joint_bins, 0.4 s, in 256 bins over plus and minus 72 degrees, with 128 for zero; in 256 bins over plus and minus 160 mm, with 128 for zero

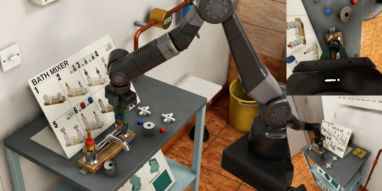R joints -47 40 83 0 58 -46, 463 331 94, 0 0 -100, -100 -5 0, 30. Torso joints 470. Base. Camera -500 1161 1046, 59 -58 -56, -70 -72 0

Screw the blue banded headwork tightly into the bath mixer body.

128 128 128 128 128 214 1 128 128 128 128
